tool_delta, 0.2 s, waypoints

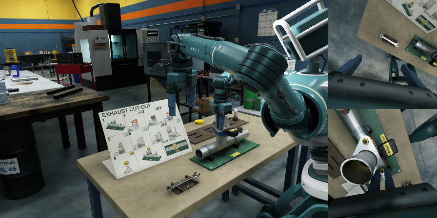R 250 400 1035, 0 100 -1, 41 -1 -91, 12. L 55 219 751, 0 100 0, 60 0 80, 110. Base. Camera 554, -1 28 96, 100 4 0

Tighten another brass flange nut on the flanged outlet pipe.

R500500500500500480505 L500500500 B500500500
